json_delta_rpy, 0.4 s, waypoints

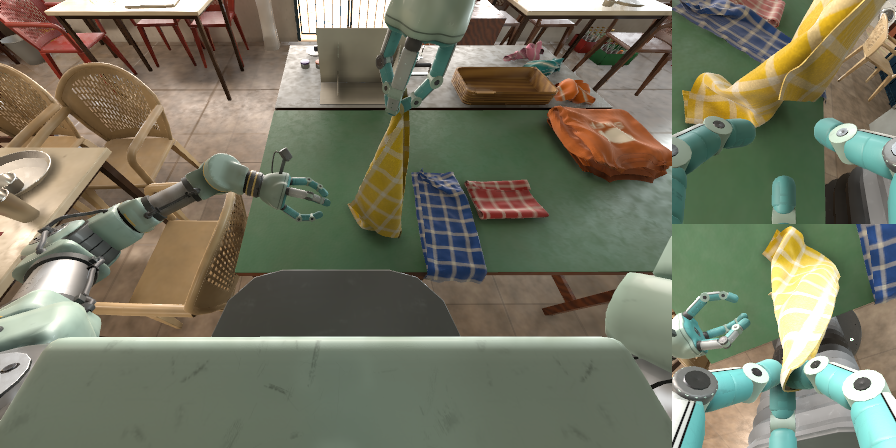R 428 -91 1196, 2 10 -99, -82 -57 -7, 0, tips 0 -9 143, 6 4 143, -8 3 143. L 440 37 934, -5 -93 -37, -52 -30 80, 46, tips 0 32 147, 27 -16 147, -27 -15 146. Base. Head 0 58. Camera 95 1 1390, 53 0 -85, 0 -100 0

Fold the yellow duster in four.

{"right": {"position": {"x": -0.4, "y": 0.2, "z": 1.0}, "rotation": {"roll": 0.0, "pitch": -0.3, "yaw": 0.1}, "grip": 0.19, "thumb": {"thumb_x": 0.0, "thumb_y": 23.2, "thumb_z": -16.2}, "index": {"index_x": -28.9, "index_y": -16.7, "index_z": -27.5}, "middle": {"middle_x": 29.5, "middle_y": -15.6, "middle_z": -26.6}}, "left": {"position": {"x": 22.0, "y": -34.0, "z": -12.0}, "rotation": {"roll": 1.4, "pitch": -0.1, "yaw": -6.7}, "grip": 0.31, "thumb": {"thumb_x": 0.0, "thumb_y": -2.5, "thumb_z": -0.3}, "index": {"index_x": -0.1, "index_y": 0.6, "index_z": -0.1}, "middle": {"middle_x": 0.8, "middle_y": 0.9, "middle_z": 0.1}}, "base": {"forward": 0.6, "left": 0.6, "turn_left": 0.0}, "head": {"pan": -0.2, "tilt": -0.1}}
